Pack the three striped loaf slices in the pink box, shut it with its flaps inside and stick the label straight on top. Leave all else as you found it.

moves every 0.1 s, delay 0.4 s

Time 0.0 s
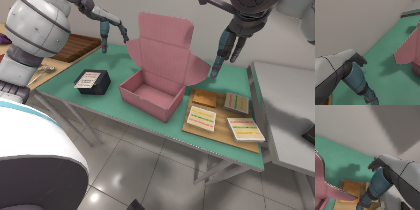C549 R559560346500600500565500576119t521486652i530630654m506630655e627519246 L450569408500600500434500425119t521513652i530370654m506370654e365579326 E540549

hold
R500498500e500504501 L500498500
R500494500e499509503 L500494500
R499487500e498513504 L500487500e500488500
R499482499e497510505 L500482500e499483500
R500477499e496505504 L500477500e499478500
R500473500e495500504 L500472500e498474500
R500471500e494496503 L500470500e498472500
R500474500500500499500e494493503 L500473499e498474500
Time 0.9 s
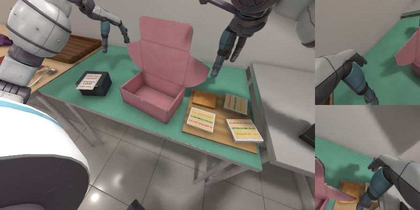C549 R560560346500600500565500576119t521486652i530630654m506630655e627525248 L451569409500600500434500425119t521513652i530370654m506370654e365580327 E540549

R500476500e495491502 L500476500e498477499
R500477500e495490501 L500477500e499478499
R500477500e495489501 L500476501501500500500e499477499
R500477500e495488500 L500476500e499476499
R500477500e495488501 L500476500e499476499
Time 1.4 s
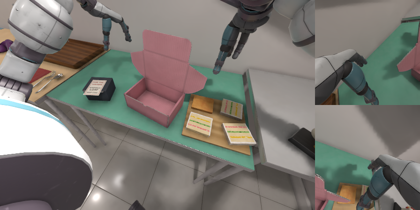C549 R562558348500600500565500576119t521486652i530630654m506630655e626536252 L453567411500600500434500425119t521513652i530370654m506370654e367579330 E540549

R500474500e495487501 L500475500e499475500
R500476500e495488501 L500477500e499477500
R499479500e495488500 L500479500500500499500e499479499
R500478500e495488500 L500478500e499478499
R500478500e495488500 L500478500e500477499
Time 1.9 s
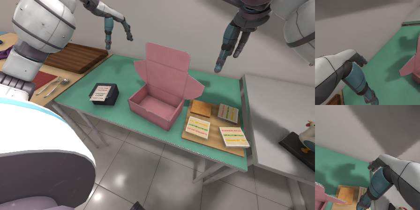C549 R564558350500600500565500576119t521486652i530630654m506630655e626543254 L454567413500600501434500425119t521513652i530370654m506370654e368579332 E540549

R500478500e494488499 L500478500e500476500
R500477500e493488500 L500477500e500475499
R500477500e492489500 L500476500e499474499
R500480500e491493500 L500479500e499476499
R500485501e491496499 L500485500e500480498
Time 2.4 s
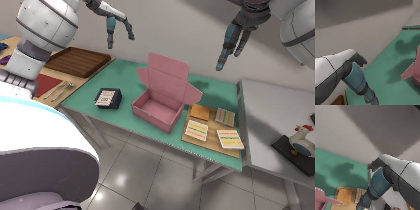C549 R565558353500600500565500576119t521486652i530630654m506630655e625548257 L456567416500600501434501425119t521513652i530370654m506370654e370579334 E540549

R500492501e491502499 L500491500499500501500e500485497
R500499501500500500500e492509500 L501499500e500492498
Re495510501
hold
hold
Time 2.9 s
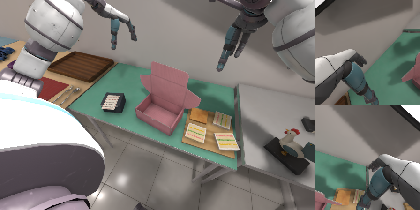C549 R569561356500600500565500576119t521486652i530630654m506630655e624557260 L459570419500600501434501425119t521513652i530370654m506370654e372580337 E540549

R500498499500500500500
hold
R500499500 B499501501
B494505503
B487511507
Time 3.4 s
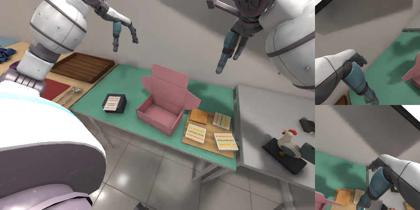C549 R569564357500600500565500576119t521486652i530630654m506630655e623562261 L460573420499600500434500425119t521513652i530370654m506370654e373580337 E540549

B480517511
B473523515
R495497499 B467528518
B461532521
B458534523
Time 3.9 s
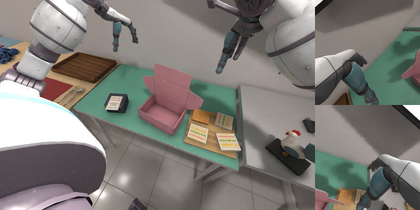C549 R569564357499600500565501576119t521486652i530630654m506630655e622562260 L460572420499600500434499425119t521513652i530370654m506370654e373580337 E540549

B455536524
B454538525
B454538525
B455537524
B458534522
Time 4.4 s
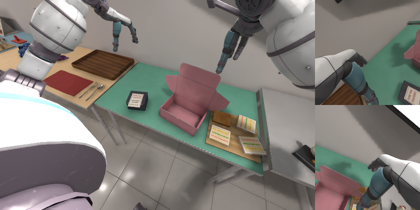C549 R569564357500600500565500576119t521486652i530630654m506630655e626562260 L460572420499600500434500425119t521513652i530370654m506370654e377580338 E540549

B462531521
B467527518
B473522515
B480517511
B487511507
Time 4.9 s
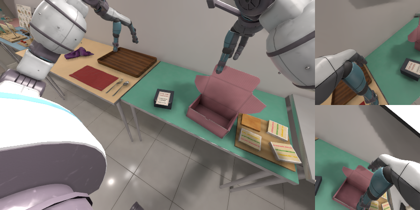C549 R569564357500600500565500576119t521486652i530630654m506630655e626562260 L460572420500600500434500425119t521513652i530370654m506370654e377580338 E540549

L503500501
hold
hold
hold
hold
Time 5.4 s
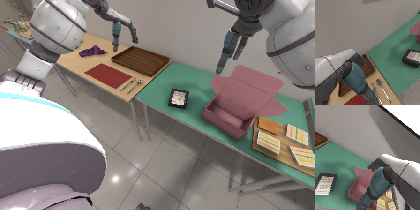C549 R569564357500600500565500576119t521486652i530630654m506630655e624562261 L460572420500600500434500425119t521514652i530370654m506370654e374580337 E540549

hold
hold
hold
hold
E498500
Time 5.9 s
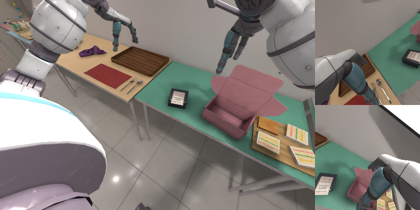C549 R569564357500600500565500576119t521486652i530630654m506630655e623562261 L460572420499600500434500425119t521514652i530370654m506370654e373580337 E540549

E482499
E454497
E418494
E387492
E368490
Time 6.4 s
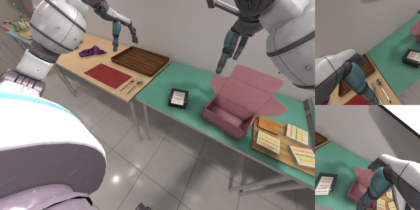C549 R569564357500600500565500576119t521486652i530630654m506630655e622562262 L459572420499600500435500424119t521514652i530370654m506370654e372580336 E540549

E366490
E382491
E413494
hold
hold
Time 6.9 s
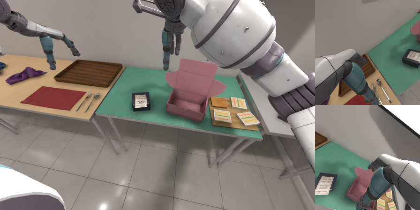C548 R505564374500600500524500597119t521486652i530630654m506630655e596562312 L380573381500600500475500403119t521514652i530370654m506370654e339580268 E513547

hold
hold
hold
hold
hold
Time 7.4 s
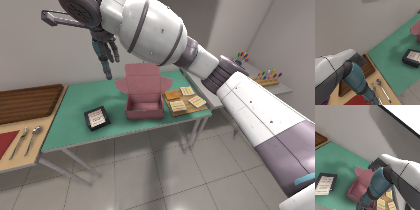C546 R453565365500600500487500599119t521486652i530630654m506630655e560563340 L333573327500600500512500401119t521514652i530370654m506370654e336581206 E492546

hold
R502502500500499499500
R505504501499498498500
R509507502498496497500
R513510504497494495500
R517514504496491494500
R521517505494489493500e521501498
R525519505493488492500e525501498
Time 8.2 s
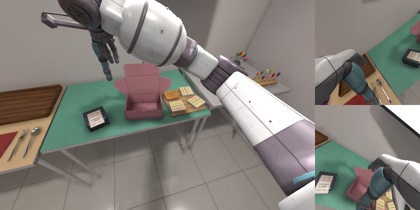C546 R454566365502600499485501599119t521486652i530630654m506630655e560563341 L333573326500600500512500401119t521514652i530370654m506370654e336581206 E492546

R530520506493486491500e528501497
R533523505492484491500e531504495
R537524505491482491500e534503494
R540525504490481491500e537504492
R544527503489480492500e539504491
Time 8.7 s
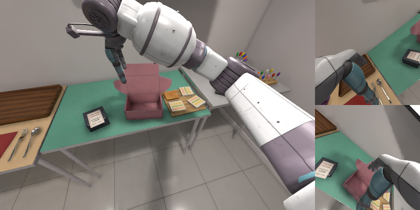C546 R464574367514599492469512594119t521486652i530630654m506630655e569564340 L333573326500600500512500401119t521514652i530370654m506370654e336581206 E492546

R546525502489479493500e541502489
R549527501488478495500e543503487
R550525500488477497500e543502484
R551524499488476498500e544501482
R551523498489476500500e544500481
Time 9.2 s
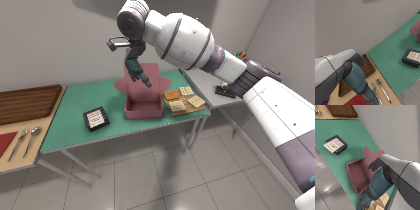C546 R485586368533593485444532576119t521486652i530630654m506630655e586565336 L333573326500600500512500401119t521514652i530370654m506370654e336581206 E492546

R552524497489476502500e544501479
R551522496489477504500e543500477
R550519495490478506500e542497475
R548518493491479508500e541497474
R547516493493480509500e539497473
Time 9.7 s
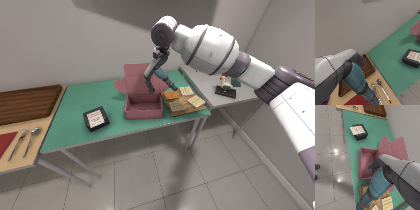C546 R510598368543589484421546540119t521486652i530630654m506630655e607566328 L333573326500600500512500401119t521514652i530370654m506370654e336581206 E492546

R545515493494481510500e537497472
R542513493495483511500e535495472
R539512493496485512500e532495472
R536510493498486513500e530495472
R534509493499488513500e528494472
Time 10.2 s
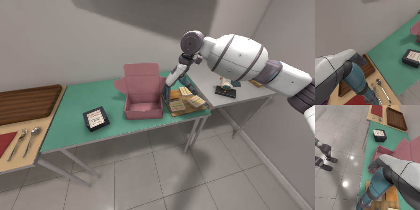C546 R534608365538592487408538500119t521486652i530630654m506630655e628565315 L333573326500600500512500401119t521514652i530370654m506370654e336581206 E492546

R531508493500489512500e525495474
R528506494501491511500e522495475
R525505495501492510500e519495477
R522504496502494510500e517494479
R519503496502495509500e514495482
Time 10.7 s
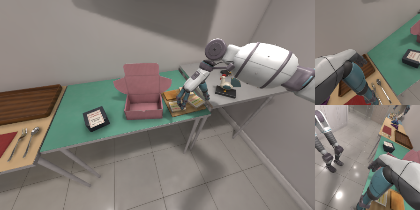C546 R552614361520598491405517475119t521486652i530630654m506630655e644563301 L333573326500600500512500401119t521514652i530370654m506370654e336581206 E492546

R516502496502496507500e512496484
R513500497502497506500e510496486
R510501498502497504500e507497490
R507501499501498503500
R503501500
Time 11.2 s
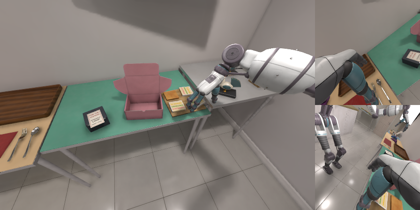C546 R563616359504600496407502464119t521486652i530630654m506630655e654560289 L333573326500600500512500401119t521514652i530370654m506370654e336581206 E492546

R501501500500500501500
hold
hold
hold
hold
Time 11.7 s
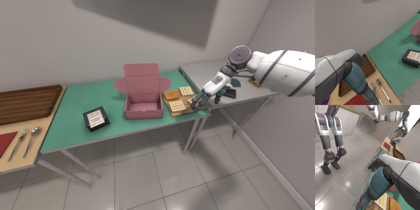C546 R566616358498600498408497461119t521486652i530630654m506630655e657559285 L333574326500600500512500401119t521514652i530370654m506370654e336581206 E492546

L501501501500501500500
L503503503500502499500
L505505505500503499500
L507506507500504499500e501503506
L509508509499505499500e501505508
L511510511499507498500e501505510
L513511513500508498500e501505510
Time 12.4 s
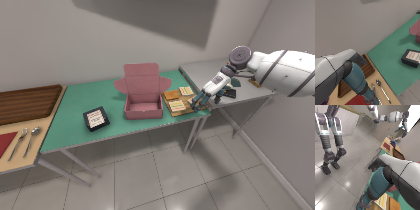C546 R566616358497600498408497461119t521486652i530630654m506630655e657559285 L333574327500600500510500401119t521514652i530370654m506370654e336581206 E492546

L515511514500509497500e502505512
L518513516500510497500e502506514
L520514518500512497500
L523515519500513497500
L525513521501513497500
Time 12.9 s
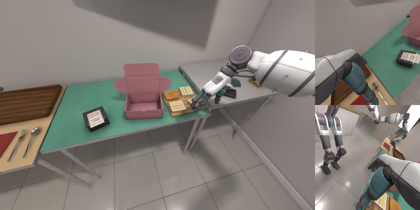C546 R566616358497600498408497461119t521486652i530630654m506630655e657559284 L339578332503600499499499400119t521514652i530370654m506370654e337582210 E492546

L527514522501513496500e504506519
L529514523502514496500e503503520
L530512523502515496500e503501521
L532512523502515497500e503501522
L533511524502515497500e504499524
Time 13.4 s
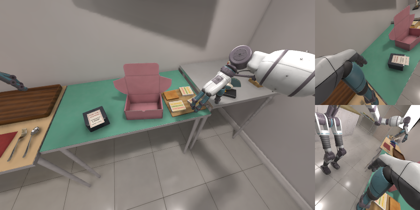C546 R566616358497600498408497461119t521486652i530630654m506630655e657559285 L350585341507600497478499402119t521514652i530370654m506370654e338585218 E492546

L534511524503515497500e504499524
L535509524503516497500e504497525
L535508523503515497500e504496525
L535506523504515497500e504494526
L534505522504515498500e504493525
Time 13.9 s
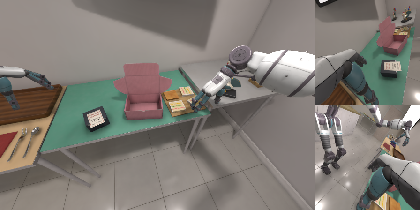C546 R566616358497600498408497461119t521486652i530630654m506630655e657559285 L366592353512599497454503411119t521513652i530370654m506370654e340586229 E492546

L533505521504514498500e504491525
L532503520504513498500e504489524
L531502519504513498500e504488523
L529502517503512499500e505488524
L527501516503511499500e505487522
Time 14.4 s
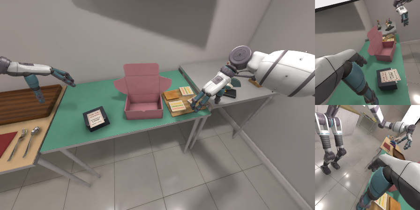C546 R566616358497600498408497461119t521486652i530630654m506630655e657559285 L384595364515599499432509427119t521514652i530370654m506370654e342583242 E492546

L525501516504510499500e504486520
L522500515504510500500e504486518
L520500513503509500500e504486517
L518498512503508500500e504486516
L516500511503507500500e503487513
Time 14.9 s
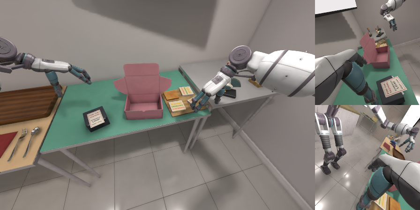C546 R566616358497600498408497461119t521486652i530630654m506630655e657559285 L399596373517599500418514444119t521514652i530370654m506370654e345577255 E492546

L513500510503506500500e503488512
L511499509503505501500e503488510
L510499507502504501500e502488508
L508499506502504501500e502490508
L506499505502503500500e502492508
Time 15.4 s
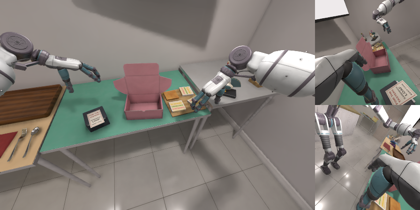C546 R566616358497600498408497461119t521486652i530630654m506630655e657559285 L408596379517598503411517457119t521514652i530370654m506370654e347570263 E492546

L505498505502503500500e502494505
L503500503e501495504
L502500502e501497503
hold
L500499500
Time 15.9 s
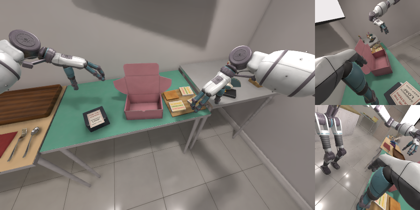C546 R566616358497600498408497461119t521486652i530630654m506630655e657559285 L412596382516598506408517464119t521514652i530370654m506370654e348565268 E492546

hold
hold
hold
R499505503t500502501i500498501m500498500
R499511506t500505501i500495501m500495500
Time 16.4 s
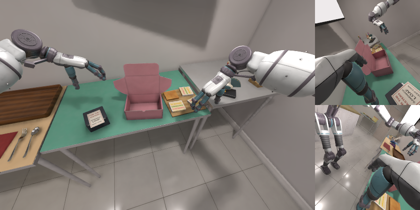C546 R566616358497600498408497461119t521486652i530630654m506630655e657559285 L413596383516598506408517465119t521514652i530370654m506370654e348564269 E492546

R497522511t500504501m500495500
R495530516t500505501m500499500
R494537518t500501500m500499500e488512515
R494538519
R495538520
R494537519
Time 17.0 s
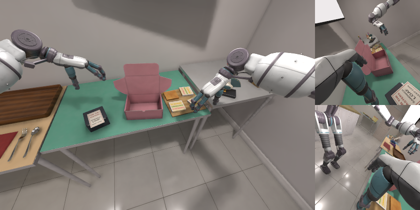C546 R566620361497600498408497461114t522491653i530625655m506626654e655561287 L413596383516598506408518465119t521514652i530370654m506370654e348564269 E492546

R495537519
R495535517501501500500
R495527514e489509509
R497517508
R499507504
